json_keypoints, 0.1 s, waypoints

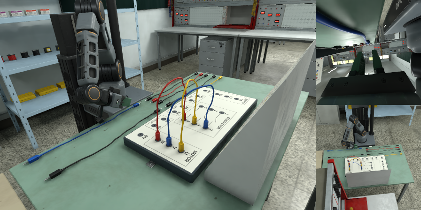R 279 -95 51, 1 87 -50, -100 1 0, 22. Base. Camera 906 -589 431, -59 66 -46, 76 64 -5
{"arm": {"points": [277.4, -199.3, 110.8, 299.6, -95.7, 50.7, 257.7, -95.3, 50.6]}, "base": [0.0, 0.0, 0.000]}

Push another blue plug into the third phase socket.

{"arm": {"points": [278.2, -154.1, 101.0, 299.5, -50.6, 40.5, 257.6, -50.5, 40.4]}}
